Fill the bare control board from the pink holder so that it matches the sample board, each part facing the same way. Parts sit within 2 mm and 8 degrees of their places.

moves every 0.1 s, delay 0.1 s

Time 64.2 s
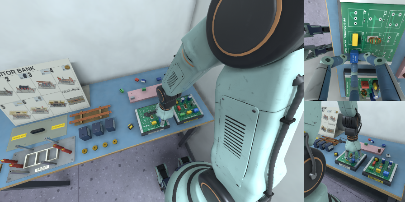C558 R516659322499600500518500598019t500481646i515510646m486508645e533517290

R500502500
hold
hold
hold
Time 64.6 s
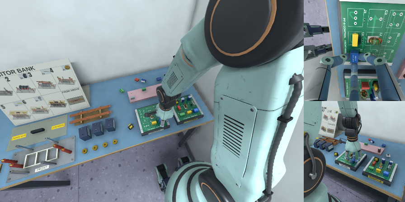C558 R516659322499600500518500598019t500481646i515510646m486508645e533517290

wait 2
R500501500
R500502500i499497499
R500502500t500501500i500499500
Rt500499500i501501500m499501500
Rt500496500i503502500m497502500
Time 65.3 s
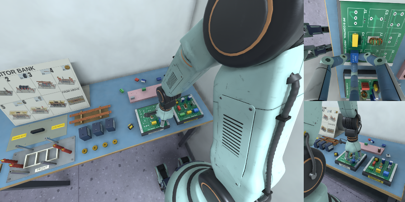C558 R516660322499600500518500598020t500481646i516510646m486508645e532518291

Rt500495500i504502500m495503500
Rt500494500i506502500m493504501
hold
Rm496502501
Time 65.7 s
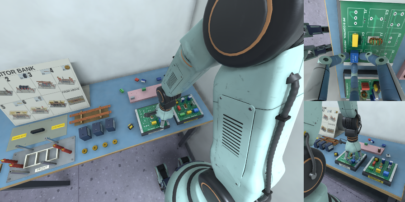C558 R516660322499600500518500598029t500476647i519512647m482510645e532518291

hold
R500496500m498501501
R500492500
R500488500
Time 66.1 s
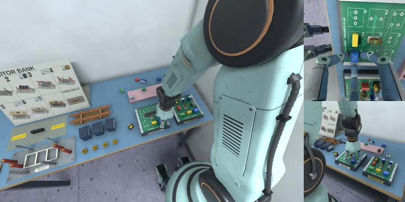C558 R516659322499600500518500598035t500474647i522513647m479512646e533517290

R500486500
R500487500
R500490500
R500494500
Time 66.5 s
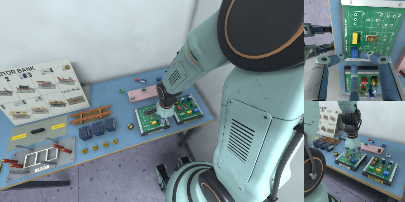C558 R516654322499600500518500598036t500474647i523513647m478513647e535514286

R500498500
hold
hold
R498497503500501500500
R496494508499502500500t500494500i505503500m495503500
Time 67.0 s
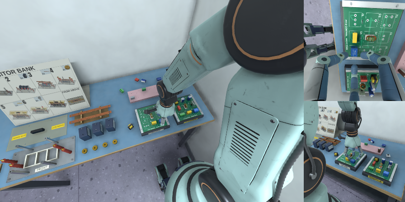C558 R516652322499600500518500598036t500474647i523513647m478513647e536514284

R491492519498505499500t500482500i515509500m484509500
R484492531497509499500t500471500i525514500m475514500
R478496542496513499500t500465500i532518500m468518500
R475499550495514499500t500463500i534520500m466520500
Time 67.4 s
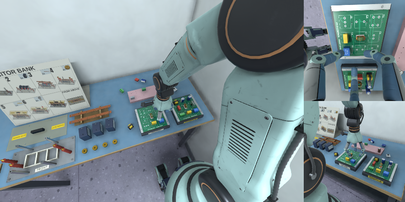C558 R512649330500600498526502597065t500458647i534520647m465520647e534515287

R474501552495514498500t500474500i527516499m473516499
R473503552496515498500t500486500
R473503551496515498500t500492499
R474503552496515497500
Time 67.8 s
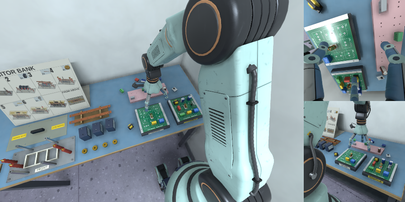C558 R501649352501599490546508588142t500421647i570540647m430540647e527526302

R474504552496515497500t500497499
R473506552496515497500t500501500
R473509552496514497500t500501500
R475513549497513497500
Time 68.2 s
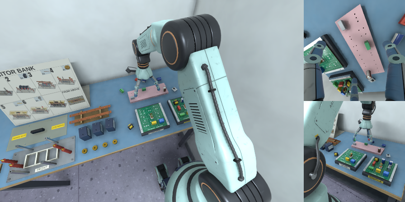C558 R490651374503598482566512574142t500417647i571541646m429541647e519546318

R478516542498512498500
R484517532498509498500
R490515520499506499500
R496511509
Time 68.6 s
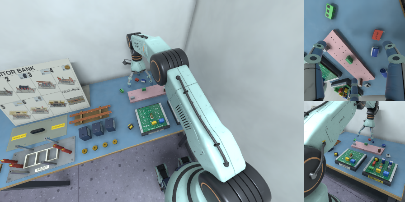C558 R481657392504597476578512561142t500418647i571541646m429541647e513576330

R499504503
hold
R499500501
hold
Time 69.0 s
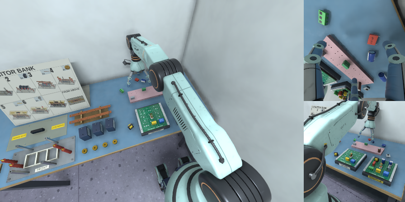C558 R480660394504597476579512560142t500418647i571541646m429541647e513583331

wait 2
R500503501
R500506501
R500509500
R499509498
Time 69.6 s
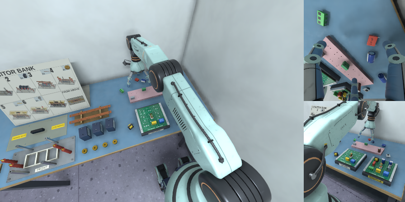C558 R480661395504597476579512560142t500418647i571541646m429541647e512584331

R497507495
R496504493
R495501490
R494500488
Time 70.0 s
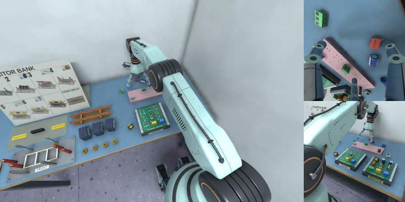C558 R479664393504597476579512560142t500418647i571541646m429541647e512583331

R493500487
R493500486
R494499489
R496498492
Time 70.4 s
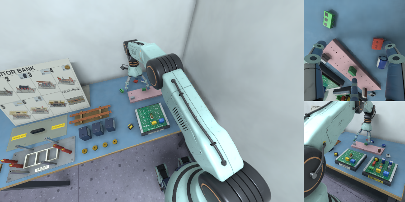C558 R476664387504597476579512560142t500418647i571541646m429541647e510575328

R499496497
R500493500
R501490502
R501490502
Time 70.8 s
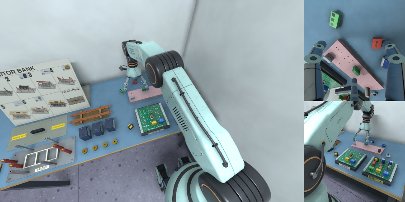C558 R475662385504597476579512560142t500418647i571541646m429541647e510572327

R501494501
hold
R500500500
hold
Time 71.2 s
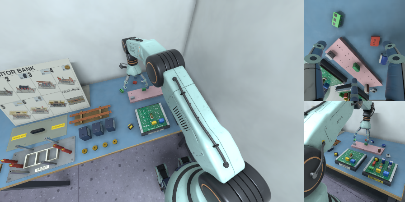C558 R475660386503597476579512560142t500418647i571541646m429541647e510571327

hold
R500497501501503499500
R499493502501507498500t500506500i495497500m505497500
R498491504503516497500t500512500i489494500m511494500
R497492506505526495500t500512500i490494500m510494500
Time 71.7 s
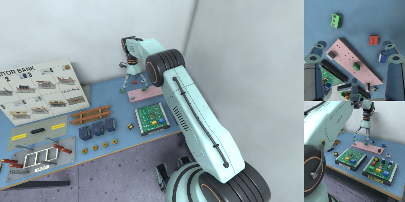C558 R475658386504597477582510556142t500419647i570541647m430541647e510571327

R495495508507536494500t500509500i490494500m509495500
R494499509507542493500t500506500i490494500m509495500
R494501510507543494500t500505500i490494500m509494500
R494503510508544495500t500505500i490494500m509495500
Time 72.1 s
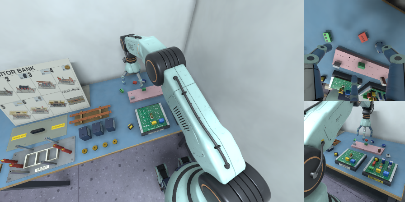C558 R473656390503599484600499510117t500433647i557533647m442534647e510569326

R494505510508544497500t500506500i490494500m509495500
R494508509507543498500t500507500i490494500m510495500
R495513508506538499500t500508500i490494500m509494500
R496517507505529499500t500509500i490494500m510494500
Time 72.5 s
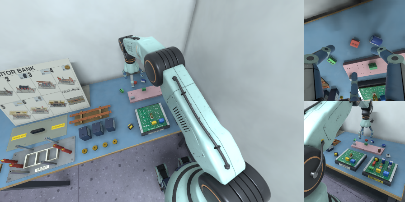C558 R471658394501600494585496447095t500440647i545526647m453527647e509568325

R498514505504518500500t500509500i490494500m510494500
R499509502502508500500t500509500i489494500m511494500
R500504500t500509500i490495500m511494500
R500502500500501500500t500511500i495497500m505497500
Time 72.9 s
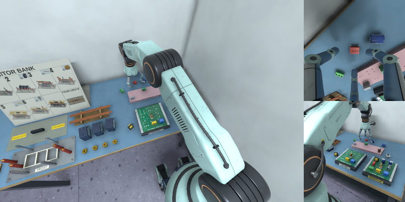C558 R470664397501600499565499424070t500450647i534519647m465520647e508570326

Rt500512500i496498500m505497500
Rt500513500
Rt500502499i495497499m506497499
Rt500501499m505497499
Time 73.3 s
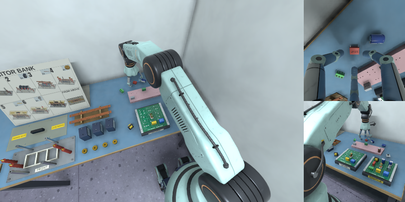C558 R470665397501600499564499423051t500464647i527516647m472516647e508571326

Rt500503500i501500500m501500500
Ri502501500
R500501500m498501500
R500502500t500501500
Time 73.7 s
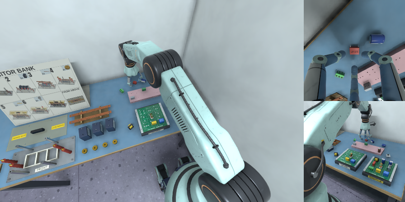C558 R470665397501600499564499423045t500468647i526515646m475515647e508571326

R500504500
R500508499
R500510499
R500509500
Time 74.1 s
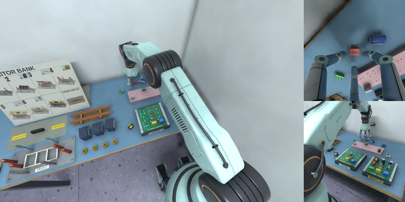C558 R470666396501600499564499423045t500469647i527515646m474515646e508572326

R500508500
R500505500
R500503500
R500502500
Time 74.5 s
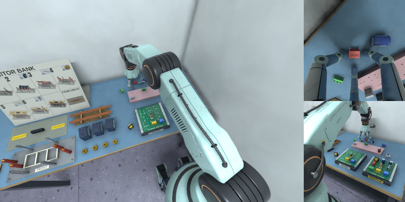C558 R470670396501600499564499423045t500469647i527515646m474515646e508573327

R500502500500500500500
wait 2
Rt500511500i491494500m509494500
Rt500503499i497498499m503498499
R500502499500500500500t500505498i494497498m506497498
Rt500505498i495497498m506497498
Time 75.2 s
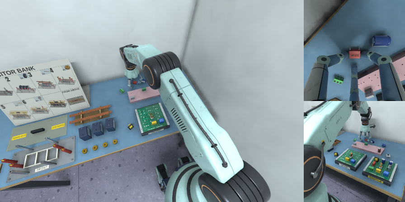C558 R470670397500600500564500423035t500475647i522513646m478513646e508573327

hold
hold
hold
hold
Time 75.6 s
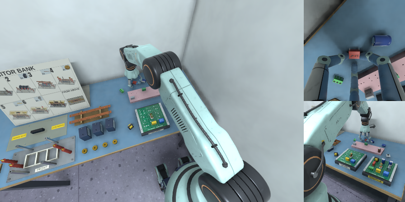C558 R470670396500600500564500423027t500477645i519512645m483510644e508573326

Ri497497499
R501500500
Rt500503499m501499500
Rt500504499
hold
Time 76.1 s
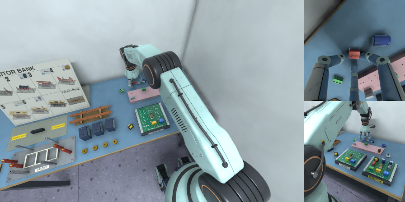C558 R470670396500600500564500423026t500477645i518512645m484509644e508572326

hold
R501495499499499500500i497496499
R503487497498498499500
R507475492495496498500
R511466487491493498500
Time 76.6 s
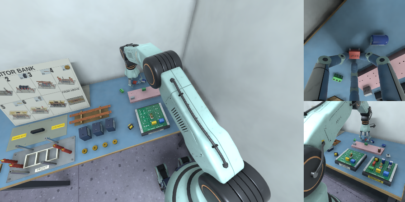C558 R471667396501600499565498424025t500478646i519512646m485509644e508571326

R516464483487490497500
R520469479484487497500
R522479476481486497500
R523490474479486498500
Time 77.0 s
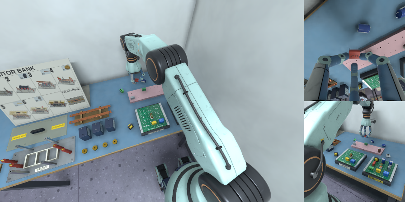C558 R477653388506598482575484436025t500478646i518512646m485509644e511566325

R524498473479486499500
R524500473479486499500
R525504473478486500500
R525508473477487501500
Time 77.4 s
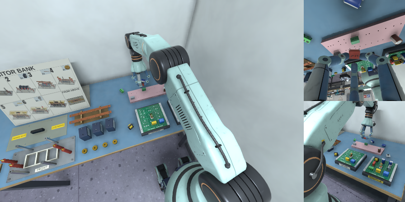C558 R487650376514589456586467460025t500478646i518512646m485509644e513569328

R523513474478488502500
R522519476480489503500t500504499i496495498m501500500
R517523482485492502500
R510522488490496501500
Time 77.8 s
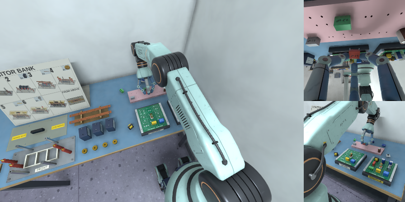C558 R497655364521572434592462487025t500478646i518512646m485509644e515577331

R504517494495498501500
R501511498
R500506500
R500503500
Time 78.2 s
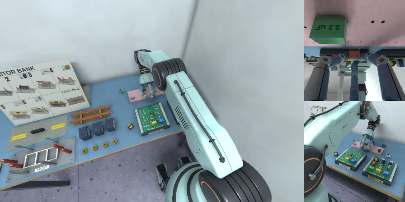C558 R500662361522566429593463495025t500478646i518512646m486509644e515583333

hold
hold
hold
R500502502i498495499m499500500
R500504503501500500500t500503499
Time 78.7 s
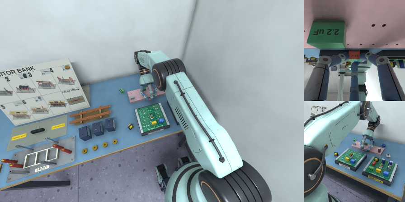C558 R500663361522567429593463494025t500478646i518512646m486509644e515584333

R500504503i499496499
R499501503t500502500m499501501
R499500503m499501501
Ri498497499
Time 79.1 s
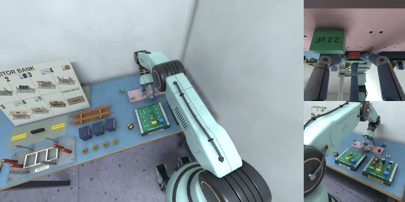C558 R500664362522567429593463494026t500477646i519511646m485509644e515586333

R500500502m499500500
R499499502
R499499502
R499498502501500500500
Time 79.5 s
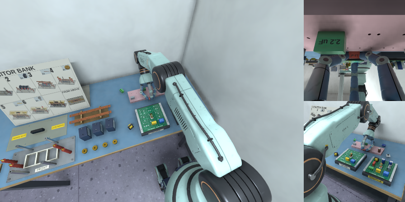C558 R499664363522567429593463494027t500477647i519511646m484509645e515588333

R500498502507500502500
R500498501513500504500
R500498499516500505500
R500498499517500505500
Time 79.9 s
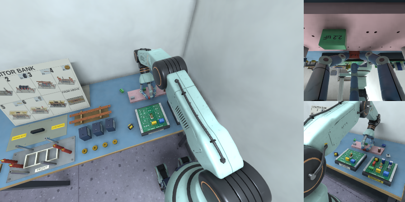C558 R499663364520574436594466491027t500477647i519511646m483509645e516579332

R500498500516500505500
R500498500516500506500
R500499500516500506500
R500499499516500505500
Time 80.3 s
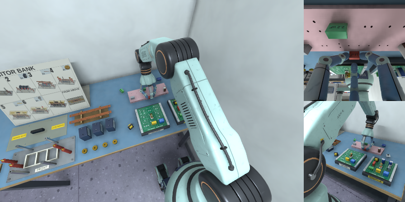C558 R499663364514589456596477484027t500477647i519511646m483509645e518559325

R500500500517500505500
R500500500517500505500
R500501500516500505500
R500501500515500505500
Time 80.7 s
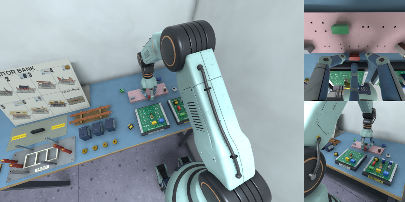C558 R499664365507597479597488480027t500477647i519511646m483509645e521545318

R501500499510500503500
R501498498
R501497498
R500495498
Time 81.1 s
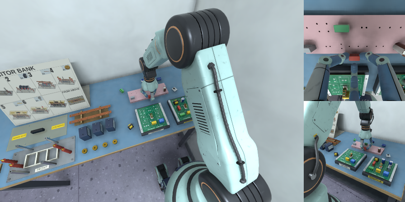C558 R499664365503600493598496479027t500477647i519511646m483509645e522539314

R500492498
R500490499
R500492500
R500494500
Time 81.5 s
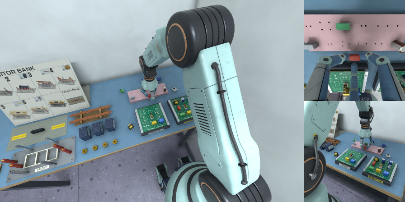C558 R499661364503600493598496479027t500477647i519511646m483509645e523537312

hold
hold
hold
R500497499500497500500
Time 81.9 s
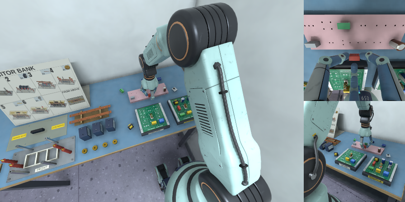C558 R499659364503600493598496479027t500477647i519511646m483509645e523536311

R499493498500492500500
R498491495500482501500
R498492492500472501500
R497494489500463501500
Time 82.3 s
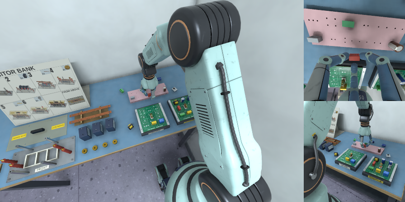C558 R499657363503600494600496493027t500477647i519511646m483509645e523534310

R496496487499457501500
R496496487499454501500
R496497487499454500500
R497498486499454500500
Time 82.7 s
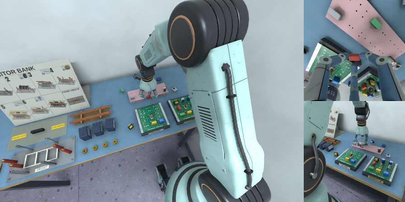C558 R497654358505600495586498551027t500477647i519511646m483509645e523531306

R496499487498454500500
R496499487498454500500
R496500487497454499500i498498499
R497500486497453499500
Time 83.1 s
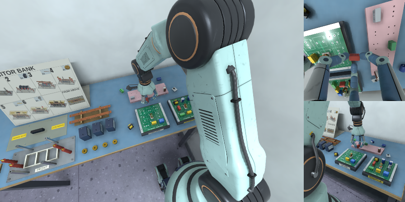C558 R496654352508600498534499594027t500477647i519511646m483509645e522528302

R496500487497454499500
R496499487497455499500
R496500487497455499500
R497500486496454498500
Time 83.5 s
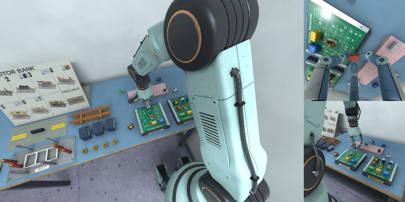C558 R494654346510599500466504594027t500477647i519512646m483509645e521526299

R496499487496454498500
R496500487496455498500
R496500487495454498500
R497500486495454497500
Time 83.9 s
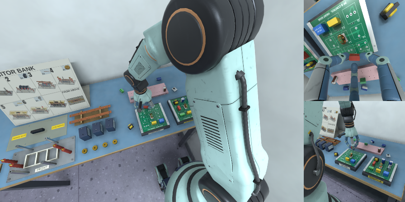C558 R492654341512599502414510551027t500477647i519512646m483509645e520525296

R497500487495455497500
R497500487495455497500
R496500487495454497500
R496501487494454496500
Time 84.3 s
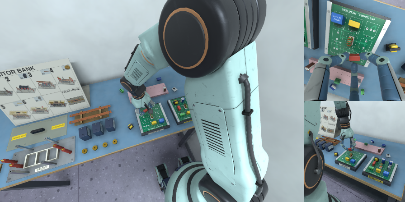C558 R491654335515599504402515485027t500477647i519512646m483509645e519523293

R496502487494455496500
R496502487494454496500
R497503487493456496500
R497505488494461496500
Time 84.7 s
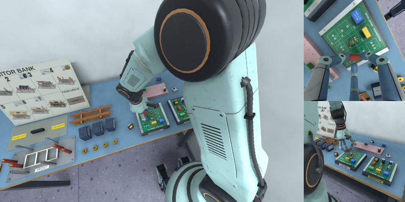C558 R489654330517598506435516425027t500477647i519512646m483509645e517523291

R497507491495469497500
R498507494497481498500
R500507497499491499500
hold
